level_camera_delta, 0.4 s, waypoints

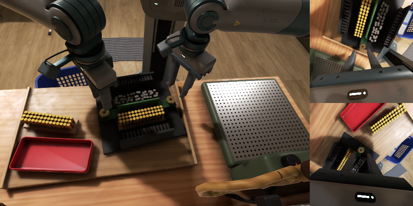R -112 451 282, 0 100 0, -66 0 75, 45. L 116 448 340, 1 100 0, -66 0 75, 45. Base. Camera 590, 8 85 53, 100 -10 0

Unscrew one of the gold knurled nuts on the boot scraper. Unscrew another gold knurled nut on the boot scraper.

R498527494499508500500 L492530499500508500500 B500500500
